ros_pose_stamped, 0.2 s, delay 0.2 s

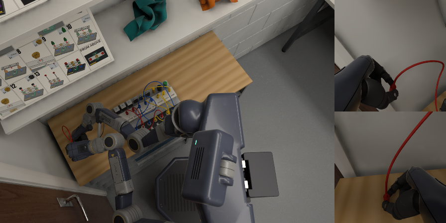R 605 -222 32, -8 64 -77, 99 15 2, 2, tips 16 35 124, 16 59 125, 7 45 63, -10 43 56, -22 42 51. L 576 -166 266, 49 -5 -87, -85 -23 -47, 2, tips 16 -35 124, 16 -58 125, 6 -45 63, -10 -42 56, -22 -41 51. Base. Camera 180 74 1444, -2 -32 -95, -100 4 1
right_pose: {position: {x: 0.6046, y: -0.2220, z: 0.0319}, orientation: {x: -0.610, y: -0.715, z: -0.230, w: 0.253}}
right_gripper: {position: 0.0021}
right_thumb: {thumb_x: 0.0155, thumb_y: 0.0348, thumb_z: 0.1243}
right_index: {index_x: 0.0157, index_y: 0.0591, index_z: 0.1253}
right_middle: {middle_x: 0.0068, middle_y: 0.0447, middle_z: 0.0629}
right_ring: {ring_x: -0.0099, ring_y: 0.0427, ring_z: 0.0560}
right_little: {little_x: -0.0217, little_y: 0.0416, little_z: 0.0510}
left_pose: {position: {x: 0.5763, y: -0.1660, z: 0.2663}, orientation: {x: -0.755, y: 0.603, z: -0.214, w: 0.139}}
left_gripper: {position: 0.0017}
left_thumb: {thumb_x: 0.0155, thumb_y: -0.0345, thumb_z: 0.1237}
left_index: {index_x: 0.0158, index_y: -0.0576, index_z: 0.1255}
left_middle: {middle_x: 0.0064, middle_y: -0.0449, middle_z: 0.0631}
left_ring: {ring_x: -0.0104, ring_y: -0.0421, ring_z: 0.0564}
left_little: {little_x: -0.0217, little_y: -0.0414, little_z: 0.0512}
base: {forward: 0.0000, left: 0.0000, turn_left: 0.000}

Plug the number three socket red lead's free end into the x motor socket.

right_pose: {position: {x: 0.6046, y: -0.2219, z: 0.0322}, orientation: {x: -0.610, y: -0.716, z: -0.229, w: 0.253}}
right_gripper: {position: 0.0000}
right_thumb: {thumb_x: 0.0165, thumb_y: 0.0414, thumb_z: 0.1229}
right_index: {index_x: 0.0166, index_y: 0.0515, index_z: 0.1231}
right_middle: {middle_x: 0.0068, middle_y: 0.0447, middle_z: 0.0631}
right_ring: {ring_x: -0.0100, ring_y: 0.0428, ring_z: 0.0556}
right_little: {little_x: -0.0213, little_y: 0.0415, little_z: 0.0516}
left_pose: {position: {x: 0.6222, y: -0.1488, z: 0.3314}, orientation: {x: -0.755, y: 0.564, z: -0.207, w: 0.261}}
left_gripper: {position: 0.0001}
left_thumb: {thumb_x: 0.0176, thumb_y: -0.0503, thumb_z: 0.1180}
left_index: {index_x: 0.0185, index_y: -0.0412, index_z: 0.1192}
left_middle: {middle_x: 0.0064, middle_y: -0.0450, middle_z: 0.0631}
left_ring: {ring_x: -0.0106, ring_y: -0.0424, ring_z: 0.0561}
left_little: {little_x: -0.0213, little_y: -0.0414, little_z: 0.0511}
base: {forward: 0.0000, left: -0.0001, turn_left: 0.001}
